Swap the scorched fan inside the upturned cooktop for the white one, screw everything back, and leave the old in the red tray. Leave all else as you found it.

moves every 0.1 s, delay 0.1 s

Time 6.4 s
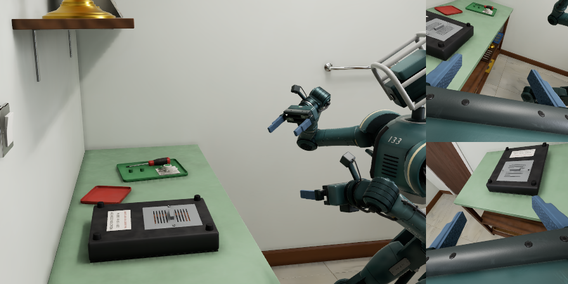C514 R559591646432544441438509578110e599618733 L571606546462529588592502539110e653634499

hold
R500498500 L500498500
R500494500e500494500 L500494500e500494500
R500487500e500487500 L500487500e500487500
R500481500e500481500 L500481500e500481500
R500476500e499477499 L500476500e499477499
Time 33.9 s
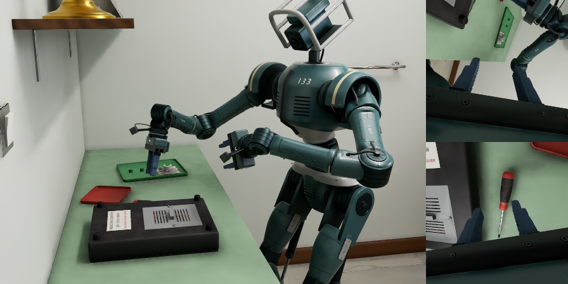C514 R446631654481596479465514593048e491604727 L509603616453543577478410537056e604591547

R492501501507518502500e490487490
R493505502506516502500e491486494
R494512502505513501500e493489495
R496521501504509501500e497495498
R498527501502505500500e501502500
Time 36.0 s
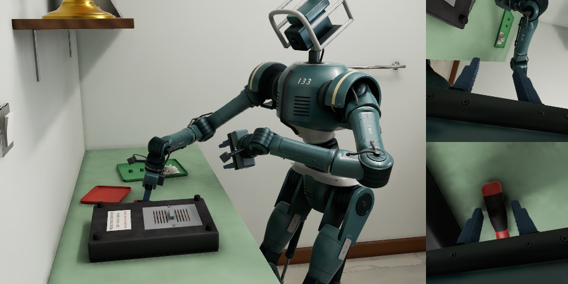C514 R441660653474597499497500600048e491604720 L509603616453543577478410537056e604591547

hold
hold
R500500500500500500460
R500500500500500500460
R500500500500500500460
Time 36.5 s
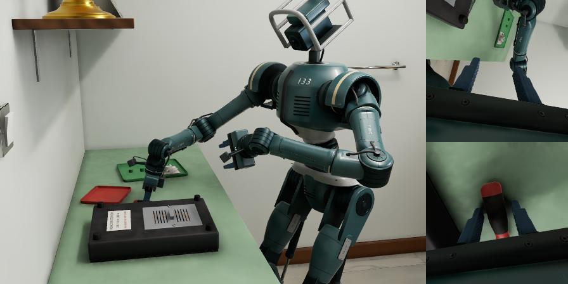C514 R441661653474597499497500600042e491605720 L509603616453543577478410537056e604591547

R500500500500500500462
hold
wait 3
R500495500
R500489500
R500478500
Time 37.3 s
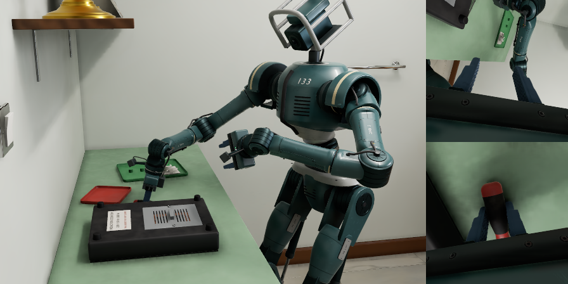C514 R441661653474597499497500600029e491605720 L509603616453543577478410537056e604591547

R501471500500499500500
R504469498499496500500
R507472497499493500500
R511477495498488501500
R515483492497484501500
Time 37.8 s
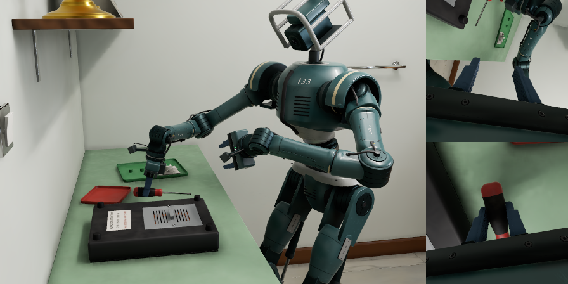C514 R442647653474596497492501600029e489601722 L509603616453543577478410537056e604591547

R518488491496482502500
R519489490496481502500
R519490491497480502500
R520490490496480502500
R520490491496481502500
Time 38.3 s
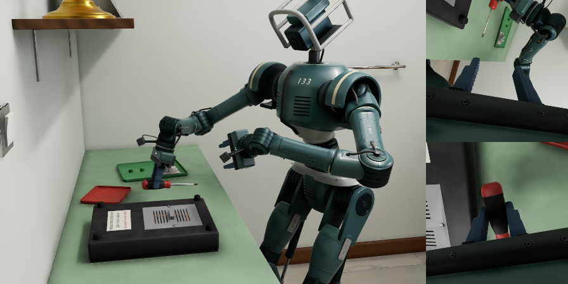C514 R451640648474595482460506592029e489600728 L509603616453543577478410537056e604591547

R519489491496481501500
R519488491497480501500
R520488491496480502500
R520489491496481502500
R520489491496481502500
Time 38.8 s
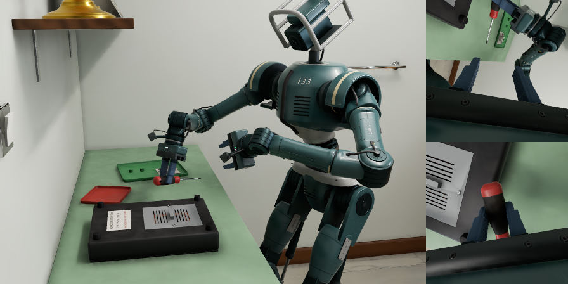C514 R460635644479593469433509574029e489599733 L509603616453543577478410537056e604591547

R519490491497481502500
R519490492497481502500
R520490493496481501500
R520489492496481501500
R521489492496481502500
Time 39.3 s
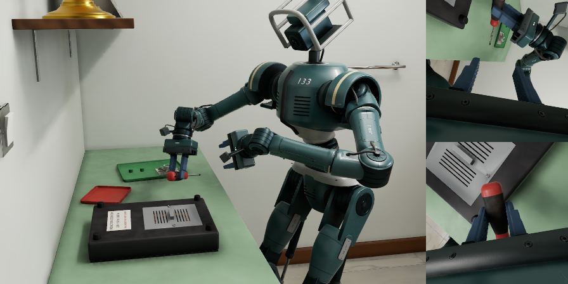C514 R472629639489589456410511543029e489597736 L509603616453543577478410537056e604591547

R521489491496481502500
R521489492496480502500
R521488492497480502500
R521489492497481502500
R522489492496481502500
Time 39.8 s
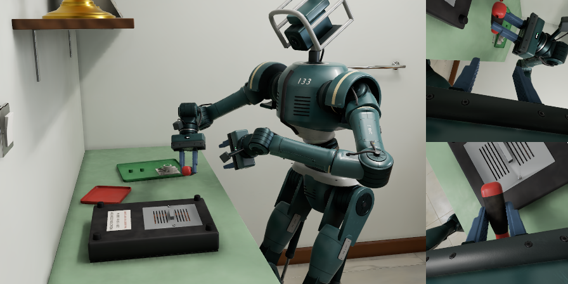C514 R482623635503585448401509509029e488596735 L509603616453543577478410537056e604591547

R521489493496480502500
R521488493496480502500
R521489493497481501500
R521490494497481501500
R520490494496481502500
